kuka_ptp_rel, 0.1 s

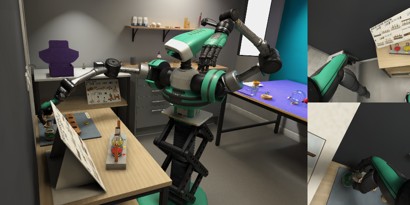R joints 109 36 -119 52 -102 60 -117, 702 -397 114, -1 -1 -100, 76 -65 0, 37, tips 15 21 124, 23 73 126, 6 73 125, -10 40 66, -22 39 59. L joints 19 125 34 101 122 -88 28, 370 304 485, 0 0 -100, -100 0 0, 96, tips 15 12 123, 21 -106 124, 4 -106 125, -13 -107 122, -28 -104 102. Torso joints 256. Base. Camera 1292 763 656, -74 -59 -32, -63 77 5

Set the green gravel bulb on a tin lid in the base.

R: PTP_REL {A1 -0.03, A2 0.06, A3 -0.01, A4 0.01, A5 -0.01, A6 -0.05, A7 -0.03}
R: GRIP(36.6)
